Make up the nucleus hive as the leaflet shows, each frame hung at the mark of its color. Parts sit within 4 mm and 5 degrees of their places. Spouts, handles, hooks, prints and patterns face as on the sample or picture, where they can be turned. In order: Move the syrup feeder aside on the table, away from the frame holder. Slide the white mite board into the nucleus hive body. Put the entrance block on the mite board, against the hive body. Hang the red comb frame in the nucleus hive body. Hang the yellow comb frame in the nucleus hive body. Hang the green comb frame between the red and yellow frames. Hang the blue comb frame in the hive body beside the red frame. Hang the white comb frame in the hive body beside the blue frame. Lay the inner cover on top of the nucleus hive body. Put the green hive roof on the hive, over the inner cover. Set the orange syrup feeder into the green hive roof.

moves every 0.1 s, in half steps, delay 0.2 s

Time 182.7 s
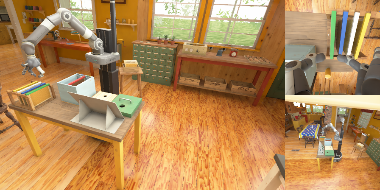C529 R265641572496600502406495533033t500467658i530624657m500523660r470625657e333516619

R423530512497500499500t500504500i500499500m500497499r500499501
R428530513497500499500t500501500i500500499m500499500
R433528513497500499500t500501499i500501500m500497499
R441526512t500502500m500501500
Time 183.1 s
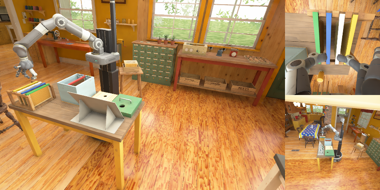C529 R247647574498600502406498533026t500473658i530624658m500522660r470625657e320528619

R453522510499500498500i500501500
R466518508r500501499
R474514506
R482510504
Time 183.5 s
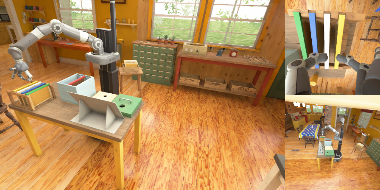C529 R234653577500600501406500533023t500475658i530625657m500522660r470624657e311539620

R488508504
R493508504
R492504502
hold
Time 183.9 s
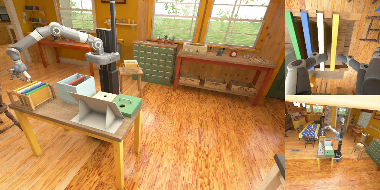C529 R230656578500600501406500533024t500475658i530625657m500522660r470625657e308544620

R498500501
R500502500499500498500
hold
hold
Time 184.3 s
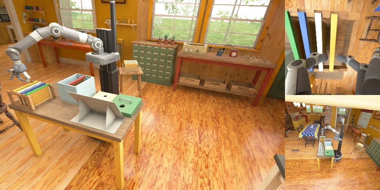C529 R229656578500600501406500533024t500475658i530625657m500522660r470625657e307545620

hold
hold
hold
hold
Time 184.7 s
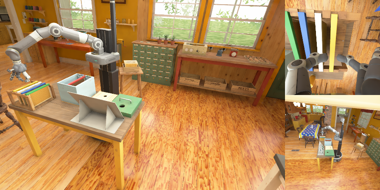C529 R229657578501600500406501533024t500475658i530625657m500522660r470625657e307545620

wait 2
R501514502
R501530502501500502500
R499540503
R499538503
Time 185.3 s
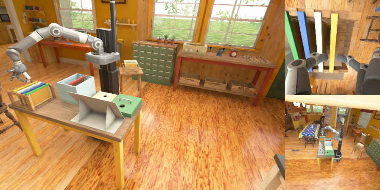C529 R229659579501600500406500533024t500475658i530625657m500522660r470625656e307546620

R501530502498500501500
R500522500t500504500m500496500
R500512500t500505500m500495500
R500506500
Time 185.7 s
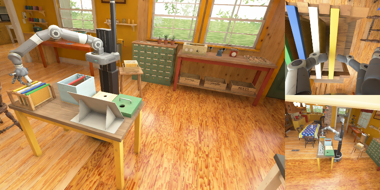C529 R229666579500600500406500533023t500475658i530625657m500522660r470625656e306550620

R500502500t500504500m500495500
Rt500503500
Rt500499500m500499500r500499501
Rt500502498i500498502m500495497r500496503
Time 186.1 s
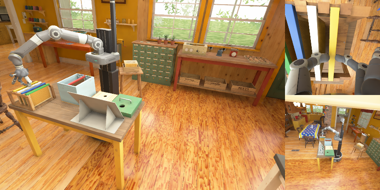C529 R229668579500600500406500533013t500480658i530625657m500516660r470625656e305551620

Rt500505496i500494505m500491494r500493506
Rt500507496i500491508m500488493r500493506
Ri500492507r500492506
Rt500508496i500492506m500487493r500492506
Ri500492506r500492506
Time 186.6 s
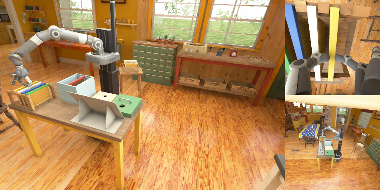C529 R229668579500600500406500533012t500480658i530620661m500516660r470619661e305551620

Ri500494504r500492505
Ri500498501m500486493r500492505
Rr500492505
R502498499r500492505
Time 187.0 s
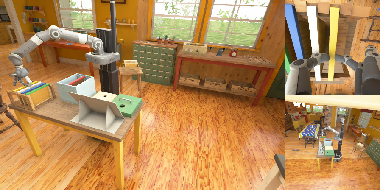C529 R229668579500600500406500533012t500480658i530609670m500516660r470610668e305551620

R502484499r500492504
R500464500
R498436501
R500414500t500510495i500505497m500486492r500497501
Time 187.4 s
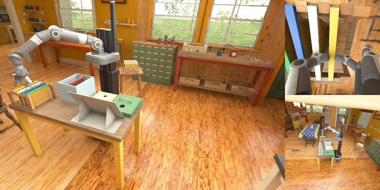C529 R229667579500600500406500533012t500480658i530603673m500515660r470600674e305550620

R500402500
R500400500
R501400502
R508400503
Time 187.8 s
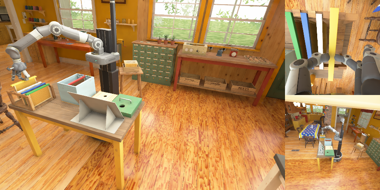C529 R229650579499600500406499533012t500480659i530606672m500515661r470595676e309541621

R541408506
R576418513e559410524
R602428516e573402530
R613438515e582408530
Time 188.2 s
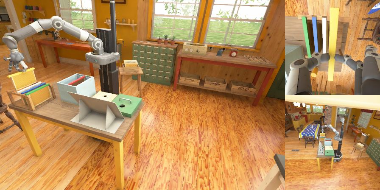C529 R232630579499600500406499533012t500480659i530608670m500515660r470595676e315529624

R622452511502502499500e585418531
R625464509
R630476509
R630486509
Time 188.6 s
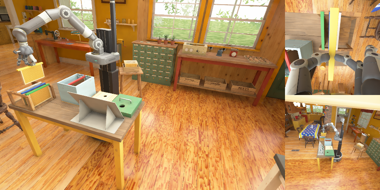C529 R256617582499600500406499534012t500480659i530608670m500515661r470595676e334508631

R630494509501500497500
R630498509
R631500511
R630500513
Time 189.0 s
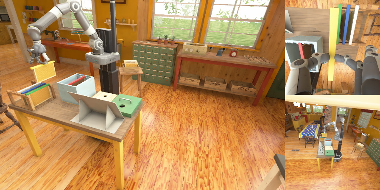C529 R281613584499600500406499534012t500481659i530608670m500515661r470595676e351496639

R631500515
R629498516
R629498516
R626498515501502497500
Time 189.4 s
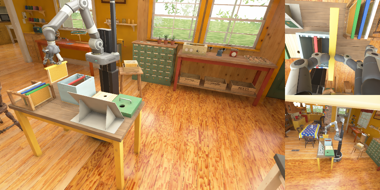C529 R313614586499600500406499534012t500481659i530608670m500515661r470595676e365489650

R620498516
R611498516
R591500513
R570500510
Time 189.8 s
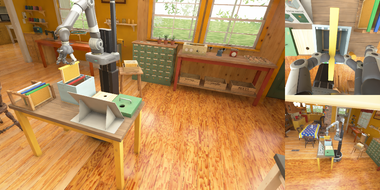C529 R341614589499600500406499535012t500481659i530608670m500515661r470595676e375486661

R546500506
R527500504
R515500504
R509500500
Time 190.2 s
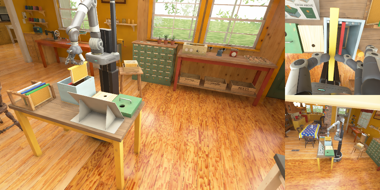C529 R357614592499600500406499535012t500481659i530608670m500516661r470595676e379485667

hold
hold
hold
R500512500
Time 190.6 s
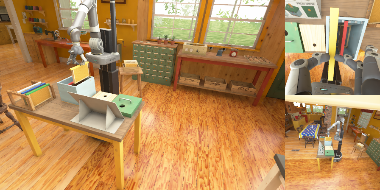C529 R360615592500600500406500535012t500481659i530608670m500516661r470595676e379485667

R500532500
R500554500
R500570500
R501584502
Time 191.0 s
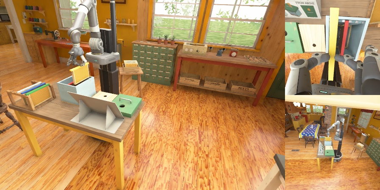C529 R360619592500600500406500535012t500481659i530608670m500516661r470595676e378485664

R501590502
R499584503
R498574501
R501556502
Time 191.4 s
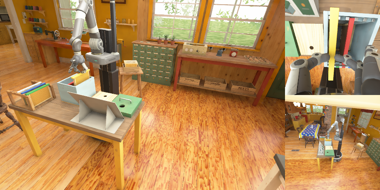C529 R360637592500600501406500535012t500481659i530608670m500516661r470595676e373488648

R501540502
R501526502
R501518502
R500510500
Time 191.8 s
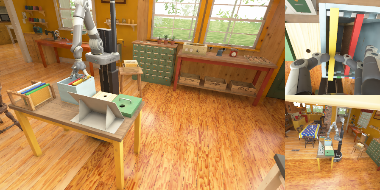C529 R360651592500600501406500535012t500481659i530608670m500516661r470595676e369494635

R500504500
R500500500
hold
hold
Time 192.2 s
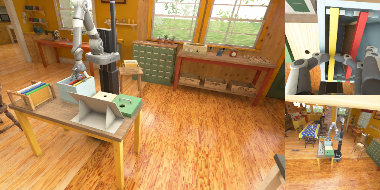C529 R360655592500600500406500535012t500481659i530608670m500516661r470595676e369495631

R500500500t500508495m500489494
Rt500503498m500496498
Rt500499500m500501500
Rt500497500m500502500
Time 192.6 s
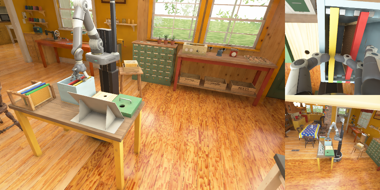C529 R360655592500600500406500535012t500481659i530608670m500516661r470595676e369495631

Rt500492500i500506496m500509500r500511494
Rt500494500i500507495r500517491
Rt500496499r500517490
Rt500499499i500510492r500516490
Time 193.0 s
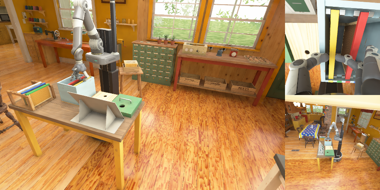C529 R360655592500600500406500535019t500477659i530610669m500519660r470600674e369495631

Ri500509492r500514490
Ri500509492r500510492
R500496500i500508493r500505495
R500484500i500508493r500503497
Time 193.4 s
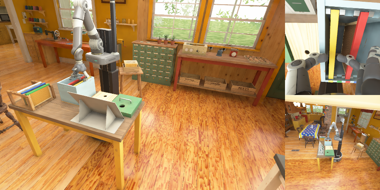C529 R360655592500600500406500535024t500475658i530618663m500523660r470621660e369495631

R496468500i500505496r500503497
R476462496i500502498r500503497
R453464490r500503497
R425478484r500503497
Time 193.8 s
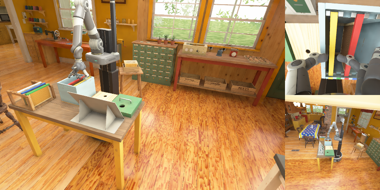C529 R359650592500600500406500535025t500475658i530624657m500523660r470620661e369493635

R406490478500498500500r500503497
R396498476r500503497
R394500475r500506494
R395500474501498502500
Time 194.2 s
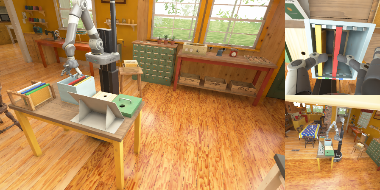C529 R341646588500600500406500534025t500475658i530625657m500523660r470618663e364493637

R396500471
R399504468
R399510468498500501500
R399516468e439538477
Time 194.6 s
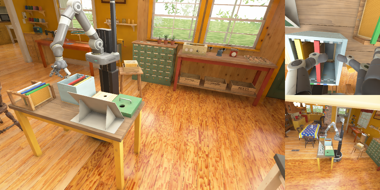C529 R318646582500600501406500533025t500475658i530625657m500523660r470619662e354498632

R399516468
R399516468
R402518469
R403518470
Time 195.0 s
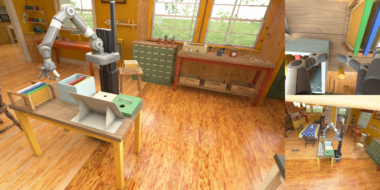C529 R295649575500600500406500533025t500475658i530625657m500523660r470619662e341506627

R403518472
R417516477
R435514481
R455512487
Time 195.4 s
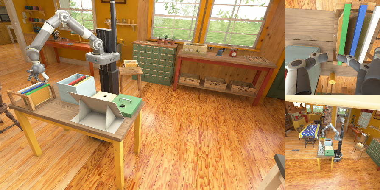C529 R274653569501600500406500533025t500475658i530625657m500523660r470619662e328518621

R471508492
R484506495
R492504497
hold
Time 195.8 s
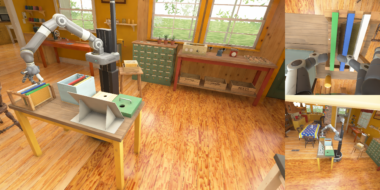C529 R264656567500600500406500533025t500475658i530625657m500523660r470619662e322525619

hold
hold
R499514498
R501528497
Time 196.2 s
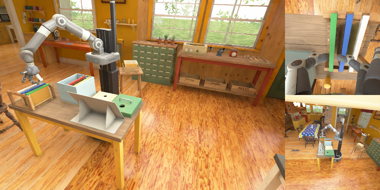C529 R264656567500600500406500533025t500475658i530625657m500523660r470619662e322526619

R501540497
R499540498
R500532500
R500522500t500504500m500496500
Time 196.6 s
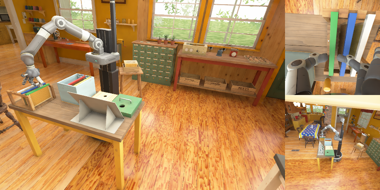C529 R264663566500600500406500533025t500475658i530625657m500523660r470619662e320529617

R500512500t500505500m500495500
R500508500m500495500
Rt500504500m500495500
hold
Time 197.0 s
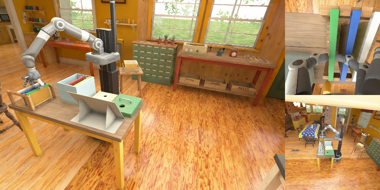C529 R264667566500600500406500533018t500478658i530625657m500519660r470619662e319533616

Rt500503500
Rt500499499i500499501m500498499r500505495
R500500500t500502497i500495504m500494496r500503497
Rt500505496i500493506m500489493r500499501
Rt500506496i500493506m500488493r500496503
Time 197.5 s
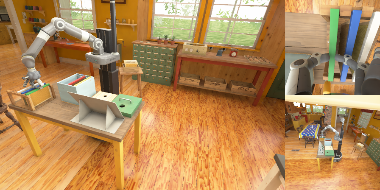C529 R264668566500600500406500533012t500480658i530625657m500516660r470619662e319533616

Rt500508496i500492506m500487493r500494504
Ri500492506r500493505
Ri500492506r500492505
Ri500492505r500492505
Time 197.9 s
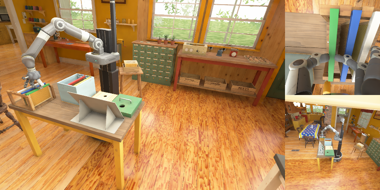C529 R264668566500600500406500533012t500480657i530617664m500516660r470615665e319533616

Ri500492505m500487493r500492505
Ri500492505r500492505
hold
R505496497
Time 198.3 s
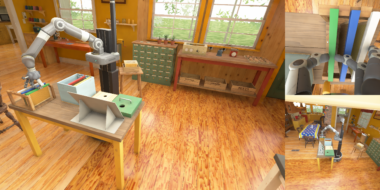C529 R263668566499600500406499533012t500480658i530612667m500515660r470612667e319533616

R505484497
R505466497
R506442499i500492505r500492505
R502424499i500492505r500492505
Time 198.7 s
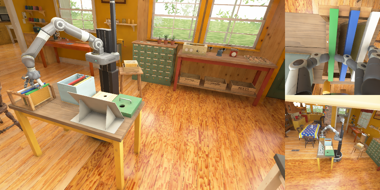C529 R263666566499600500406499533012t500480658i530611668m500515660r470611668e319532616

R498410501t500510495i500493503m500486492r500492504e517458525
R500406500e520458526
R500404500e522460522
R506408504502500499500i500496502r500496502e526460521
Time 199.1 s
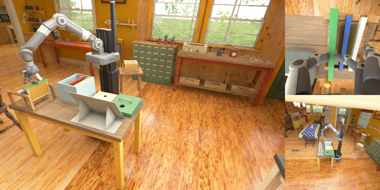C529 R264651566499600500406500533012t500480658i530601674m500515660r470601674e323524620

R529420513e536452527
R555436524
R576448531
R584454534
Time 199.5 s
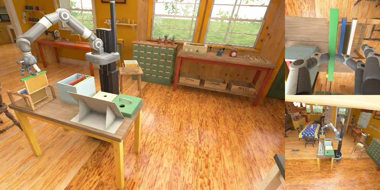C529 R266632567500600500406500533012t500480658i530596676m500515660r470596676e330514626

R587458535
R586458533
R588458532
R590460529
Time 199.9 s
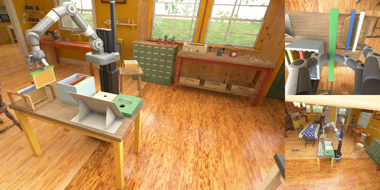C529 R284621574499600500406499533012t500480658i530595676m500515661r470595677e344501635

R594472527
R596484526
R597494528
R597498528502502499500
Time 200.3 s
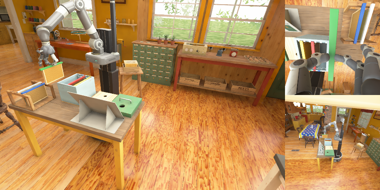C529 R304614580499600500406499533012t500480658i530595676m500515661r470595677e358492645

R597500530
R596500530
R594500531499502498500
R587500530
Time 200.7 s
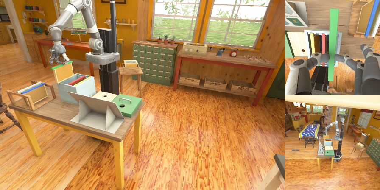C529 R326613586499600500406499534012t500480658i530595676m500515661r470595677e369487655

R571500525
R552502519
R535502512
R521502507
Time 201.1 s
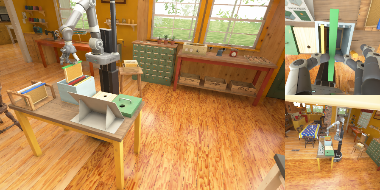C529 R345613592499600499406499535012t500480658i530595676m500515661r470595677e377485665

R513502504
R508500503
hold
R500498500502502499500
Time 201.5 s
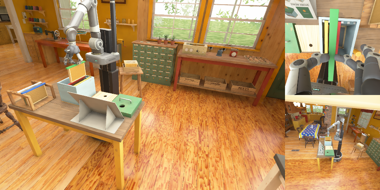C529 R351614594499600500406500535012t500480658i530595676m500515661r470595677e379485668

hold
hold
hold
R501498502
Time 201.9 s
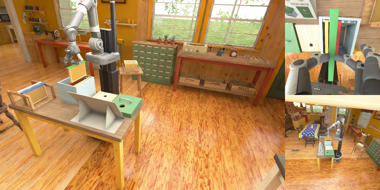C529 R351614594500600501407500536012t500480658i530595676m500515661r470595677e379485668

hold
hold
hold
R500512500
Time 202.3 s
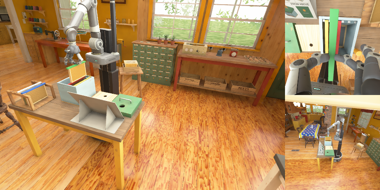C529 R351615595500600501407500536012t500480658i530595676m500515661r470595677e379485668

R499528503498498501500
R499546503
R499562503
R501576502499500498500
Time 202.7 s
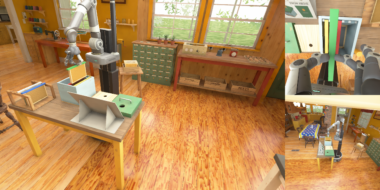C529 R351618595500600500406500535012t500480658i530595676m500515661r470595677e378485666

R500582500
R498582501
R501580502
R501572502
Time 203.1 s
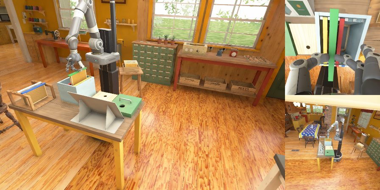C529 R351634595501600500406500535012t500480658i530595676m500515661r470595677e371488653

R500560500
R500542500
R501528502
R501520502
